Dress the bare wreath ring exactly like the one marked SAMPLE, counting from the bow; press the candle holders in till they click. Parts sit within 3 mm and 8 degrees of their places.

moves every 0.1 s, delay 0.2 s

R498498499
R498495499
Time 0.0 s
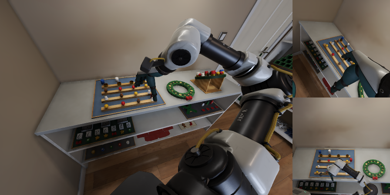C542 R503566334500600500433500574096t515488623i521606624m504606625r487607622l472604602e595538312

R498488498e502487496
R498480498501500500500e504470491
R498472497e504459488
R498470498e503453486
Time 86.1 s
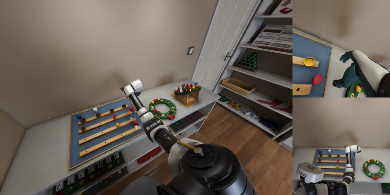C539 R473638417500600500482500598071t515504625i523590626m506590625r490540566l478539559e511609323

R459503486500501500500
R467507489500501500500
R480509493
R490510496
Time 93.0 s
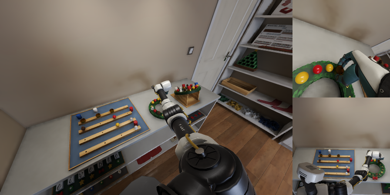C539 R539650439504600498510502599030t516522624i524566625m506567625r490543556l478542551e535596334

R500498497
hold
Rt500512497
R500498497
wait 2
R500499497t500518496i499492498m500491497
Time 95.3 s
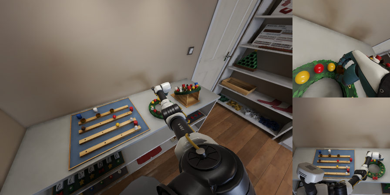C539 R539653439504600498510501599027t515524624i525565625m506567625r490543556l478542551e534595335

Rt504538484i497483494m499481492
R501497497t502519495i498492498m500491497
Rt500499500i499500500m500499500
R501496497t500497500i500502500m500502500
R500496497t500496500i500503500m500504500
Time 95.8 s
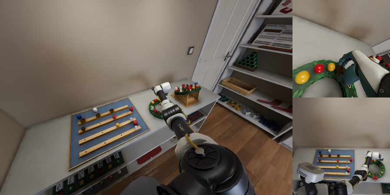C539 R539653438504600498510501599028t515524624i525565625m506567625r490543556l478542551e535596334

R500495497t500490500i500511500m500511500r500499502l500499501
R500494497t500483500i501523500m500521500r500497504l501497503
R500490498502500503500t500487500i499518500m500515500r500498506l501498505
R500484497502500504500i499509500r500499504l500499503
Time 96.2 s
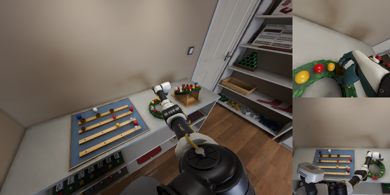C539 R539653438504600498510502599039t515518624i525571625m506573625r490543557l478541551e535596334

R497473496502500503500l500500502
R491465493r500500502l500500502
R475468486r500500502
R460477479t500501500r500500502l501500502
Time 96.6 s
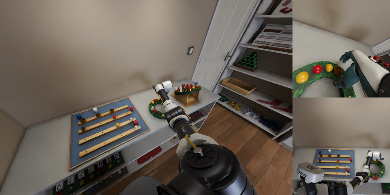C539 R539647438501600500510500599068t515505624i524588625m506588625r490540562l478539556e539598333

R449488474r500500502l501500502
R446494474r500500502
R445498473
R446499473l500500501
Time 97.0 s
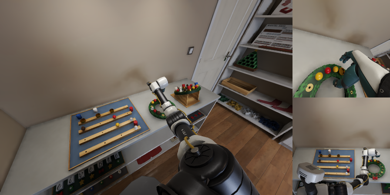C539 R526638432501600501510499599068t515505624i524588626m506588625r490540565l479539558e540604329

R446499473
R446498473
R446497474
R446498473
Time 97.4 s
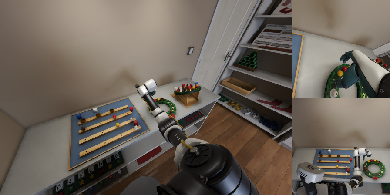C539 R504638421500600501510499599068t515506624i524588626m506588625r490540566l479539560e529612323

R447499474
R450500475
R456503479
R465506483
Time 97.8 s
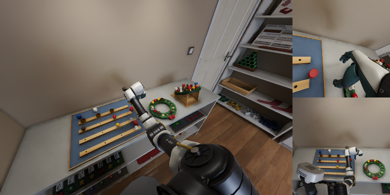C539 R483638411500600500510500599068t515506624i524588626m506588625r490540566l479539560e514615317

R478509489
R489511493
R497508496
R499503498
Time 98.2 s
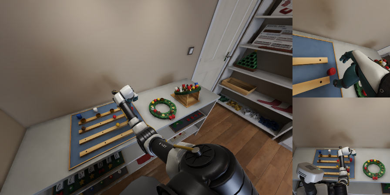C539 R469640404500600500510500599068t515506624i524588626m506588625r490540566l479539560e503616312

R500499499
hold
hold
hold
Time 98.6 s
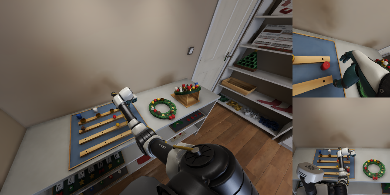C539 R468643404500600500510500599068t515506624i524588626m506588625r490540566l479539560e503617311

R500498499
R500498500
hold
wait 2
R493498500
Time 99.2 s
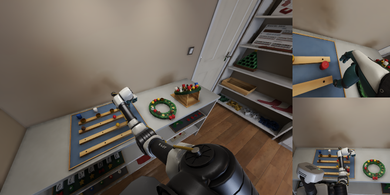C539 R468643404500600500510500599068t515506624i524588626m506588625r490540566l479539560e503617311

R485497501
R477497502
R474497502
R476498502
R483498501
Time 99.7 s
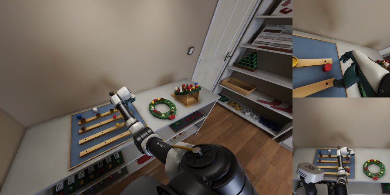C539 R463643405500600500510500599068t515506624i524588626m506588625r490540566l479539560e499614312

R491498500
R497499499
hold
hold
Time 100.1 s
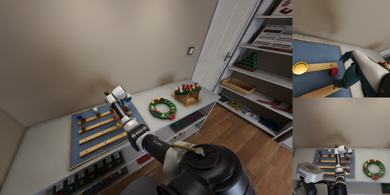C539 R456643406501600500510500599068t515506624i524588626m506588625r490540566l479539560e493610313

hold
R499508498t500513500i500489500m500488500
R499518497
R499522497t500512500i500489500m500488500
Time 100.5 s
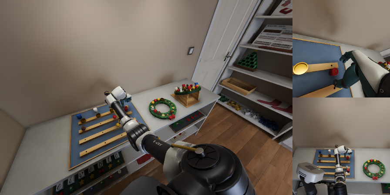C539 R455643406500600500510500599067t515506624i524588626m506588625r490540566l479539560e493610313

R500517498t500510500i500488500m500488500
R500511498t500509500i500487500m500488500
R500505498t500509500i500489500m500492500
Rt500508500m500494500
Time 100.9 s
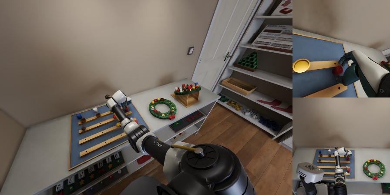C539 R455652405500600500510500599034t515522624i524571626m506570626r490540566l479539560e494611312

Rt500502499i499498499m500498499
Rt501508497i499495498m500495497r500500497l500500498
Rt501514495i499492497m499492496l501500497
Rt501515496i499493498r500500497
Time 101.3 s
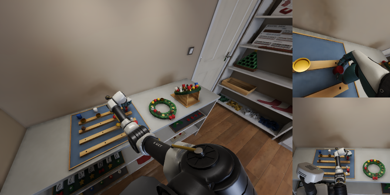C539 R455653405500600500510500599025t515526624i524565626m506565626r490540566l479539560e494611311

R500494499t501516496i499492498m500492498r500500497l501501497
R500487499t501515496
R501477499r500500497l500500498
R502467499r500500497l500500498
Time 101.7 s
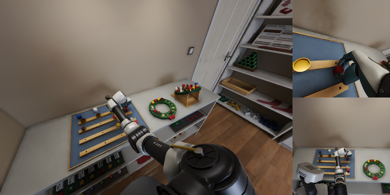C539 R455652405500600500510500599022t515527624i524564625m506564625r490540562l479539556e494611311

R510462502
R523461507m499492497r500501497l500501498
R537470513
R547482517
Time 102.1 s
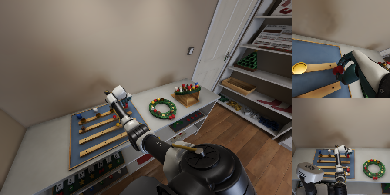C539 R458640406500600500510500599022t515527624i524564625m507564625r490540559l479540553e494610313

R552493518r500501499l500501499
R553497518
R553497519
R553497519r499501499l500501499
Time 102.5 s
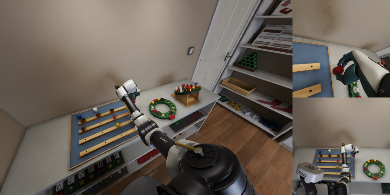C539 R476634413500600500510500599022t515527624i524564625m506564625r490542557l478541552e505611319

R553497519
R553498518
R553498518
R554497519
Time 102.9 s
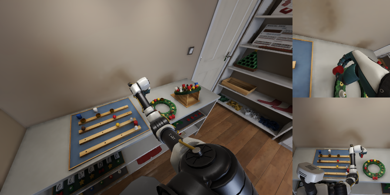C539 R497634422500600500510500599022t515527624i524564625m506564625r490543556l478542551e520610324

R554497519
R554498518
R551498517
R550498517
